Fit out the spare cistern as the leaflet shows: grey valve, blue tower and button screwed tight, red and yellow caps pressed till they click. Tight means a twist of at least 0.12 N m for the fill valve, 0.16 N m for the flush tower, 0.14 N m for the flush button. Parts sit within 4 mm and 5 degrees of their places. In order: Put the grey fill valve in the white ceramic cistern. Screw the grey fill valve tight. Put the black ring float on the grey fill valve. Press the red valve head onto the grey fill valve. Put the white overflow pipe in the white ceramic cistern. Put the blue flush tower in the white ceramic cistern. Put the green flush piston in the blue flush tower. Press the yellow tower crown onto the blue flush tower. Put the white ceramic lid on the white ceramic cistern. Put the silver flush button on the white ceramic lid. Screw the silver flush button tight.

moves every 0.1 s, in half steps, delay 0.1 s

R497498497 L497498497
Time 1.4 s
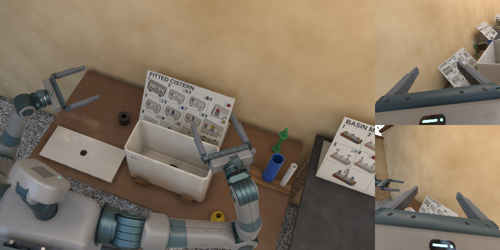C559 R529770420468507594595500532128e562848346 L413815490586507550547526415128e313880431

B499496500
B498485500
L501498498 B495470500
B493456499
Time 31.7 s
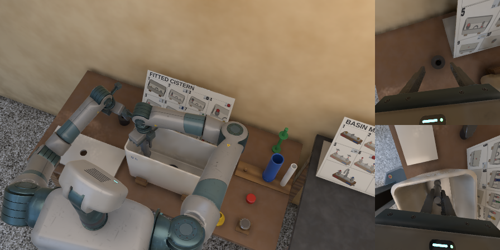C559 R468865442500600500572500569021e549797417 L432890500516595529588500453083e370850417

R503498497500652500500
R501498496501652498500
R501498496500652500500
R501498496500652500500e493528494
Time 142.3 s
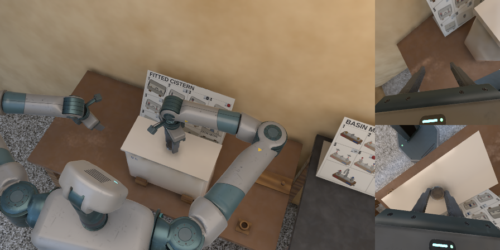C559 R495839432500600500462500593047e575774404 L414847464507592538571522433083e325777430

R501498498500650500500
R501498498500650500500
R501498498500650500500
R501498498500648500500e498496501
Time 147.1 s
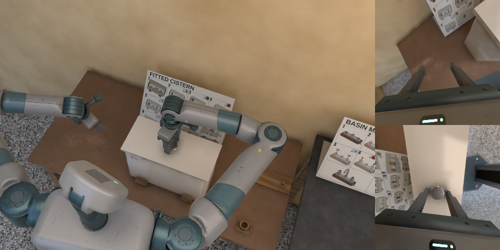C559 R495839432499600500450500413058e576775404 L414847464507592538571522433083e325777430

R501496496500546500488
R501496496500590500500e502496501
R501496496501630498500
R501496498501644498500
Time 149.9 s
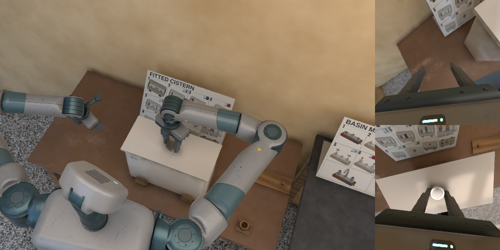C559 R495840432500600499567500426047e575773404 L414847464508592538571522433083e325777430

R501496498500562500500e498494501
R501496498500474500511
R501496496500402500500
R501498496500366500500
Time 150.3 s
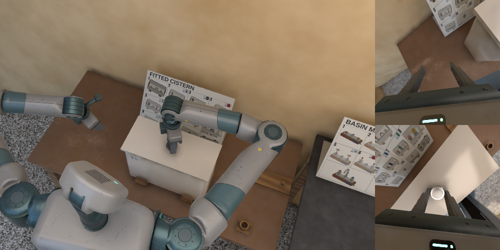C559 R495839432500600500527500404058e576772404 L414847464507592538571522433083e325777430

R501500496500352500500
R501500498500348500500e499504502
R501498498500348500500
R501498498502348501500
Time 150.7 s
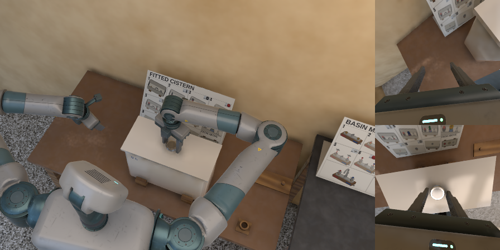C559 R495839432500600499585499447058e575773404 L414847464507592538571522433083e325776430

R501500498502348501500
R501500498500348500500e500502500
R501498496500348500500
R501498496500348500500
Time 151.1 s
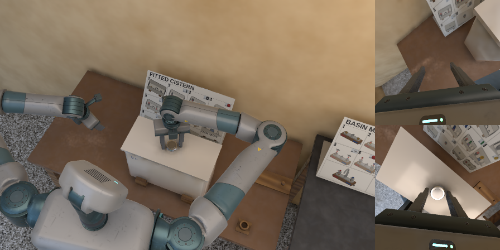C559 R495839432501600500597500526058e575773404 L414847464508592538571522433083e325776430

R501498498500348500500
R501498498500348500500e500502500
R501498498500348500500
R501498498500348500500
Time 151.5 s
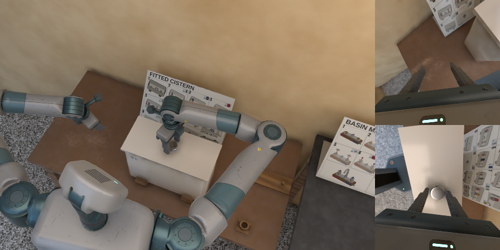C559 R495839432501600500548499588058e575773404 L414847464508592538571522433083e325776430

R501498498500348500500
R501500498500348500500e499504502
R501500498500348500500
R501498498500348500500
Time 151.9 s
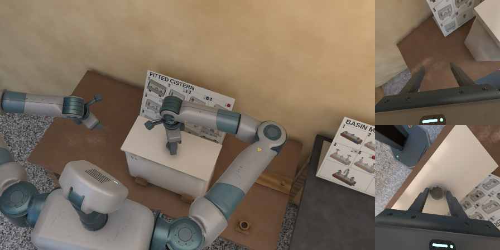C559 R495839432501600501469500595058e575774404 L414847464508592538571522433083e325776430

R501498496500348500500
R501498496500348500500e499500502
R501498496500348500500
R501498498500348500500
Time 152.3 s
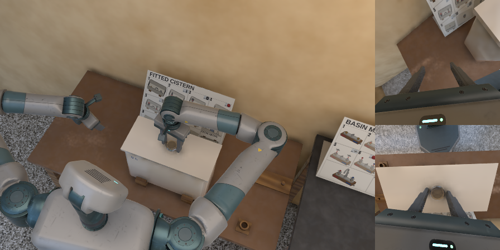C559 R495839432500600501409500542058e576774404 L414847464508592538571522433083e325776430

R501498498500350500500
R501498498500350500500e499500502
R501498498500348500500
R501498498500356500500
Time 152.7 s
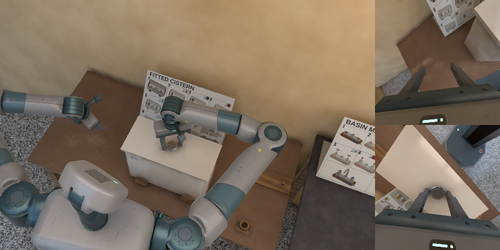C559 R495839432500600500407500464058e576774404 L414847464507592538571522433083e325776430

R501498498500392500500
hold
hold
hold
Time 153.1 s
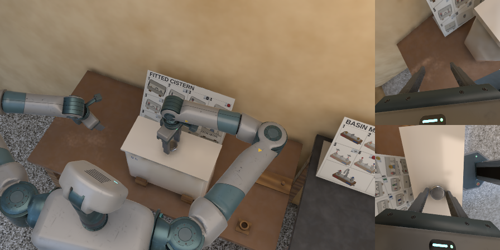C559 R495839432500600500447499415058e576774404 L414847464507592538571522433083e325776430

hold
hold
R501500496502544501488
R501500496502590499500e502498501
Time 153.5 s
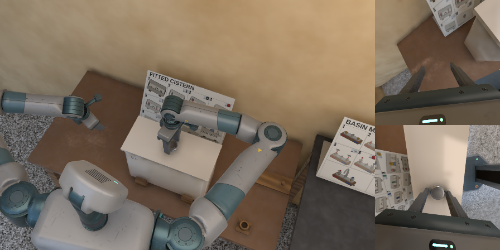C559 R495839432500600500450500413058e576774404 L414847464507592538571522433083e325776430

R501500496502628499500
R501498498500644500500
R501498498500650500500
R501498498499652502500e499498502
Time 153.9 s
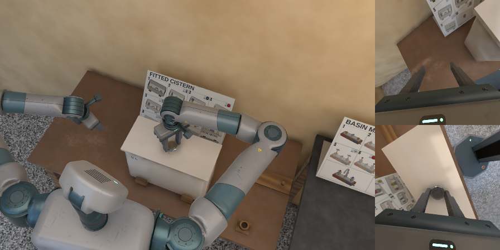C559 R495839432500600501413501452047e576774404 L414847464507592538571522433083e325776430

R501498496500652500500
R501498496502652501500
R501498496502652501500
R501498498502652501500e499502502
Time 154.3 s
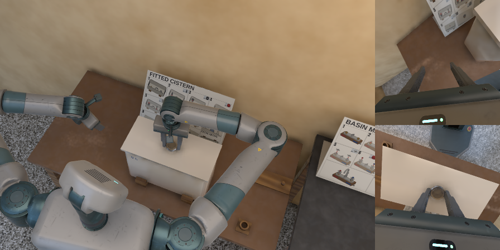C559 R495839432501600501405500530047e575774404 L414847464507592538571522433083e325776430

R501498498499652502500
R501498498499652502500
R501498496499652502500e499500502
R501498496502652501500
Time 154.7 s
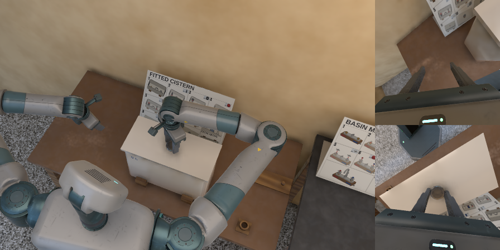C559 R495840432501600500457500590047e575774404 L414847464507592538571522433083e325776430

R501498496502652501500
R501498498502652501500e499498502
R501498498500652500500
R501498498500652500500
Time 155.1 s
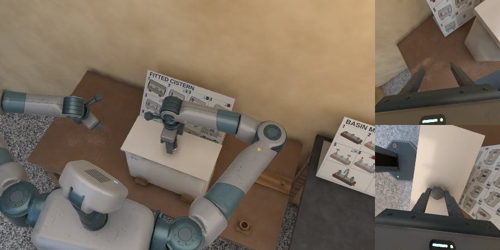C559 R496840432501600500536499593047e575774404 L414847464508592538571522433083e325776430

R501498498500652500500
R501498498502652501500e499500502
R501498498502652501500
R501498498502652501500
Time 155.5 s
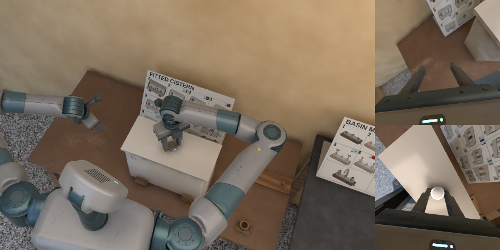C559 R495840432501600500592499538047e575774404 L414847464508592538571522433083e325776430

R501498498500652500500e502498501
R501498498500652500500 Le502510501
R501498498500652500500
R501498498502652501500
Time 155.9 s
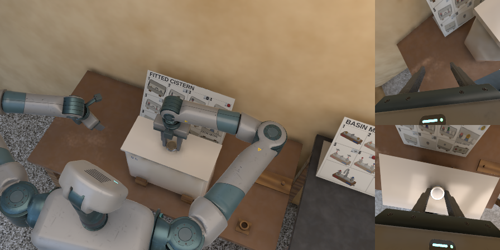C559 R495840432500600500591500459047e575773404 L414847464508592538571522433083e325776430

R501498498502652501500
R501498498502638501500
R501498496500562500500e499498502
R501498496500472500511
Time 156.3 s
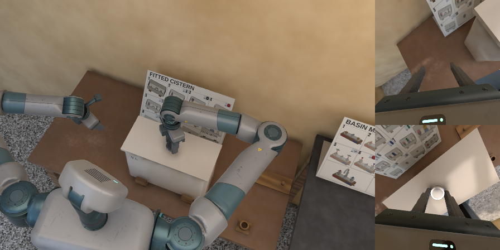C559 R495840432500600500534500406047e576774404 L414847464508592538571522433083e325777430

R501498496500398500500
R501498498500362500500
R501500498500350500500e499500504
R501500498500348500500
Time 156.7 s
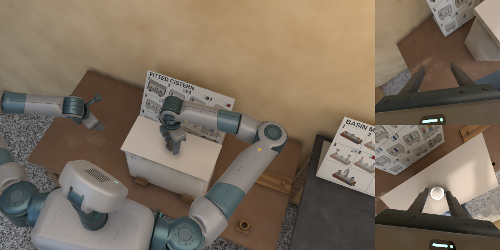C559 R495840432500600500559500419058e576774404 L414847464508592538571522433083e325777430

R501498498500346500500
R501498498500346500500
R501498498500344500500
R501498496500346500500e499502504
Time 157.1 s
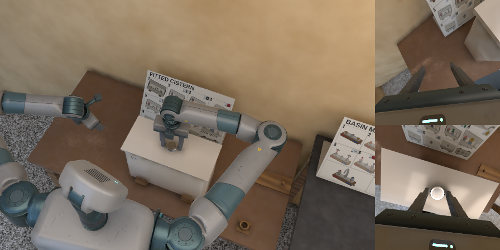C559 R495840432500600500599500488058e575773404 L414847464508592538571522433083e325777430

R501498496500346500500
R501498496500346500500
R501498498500344500500
R501500498500344500500e499500502
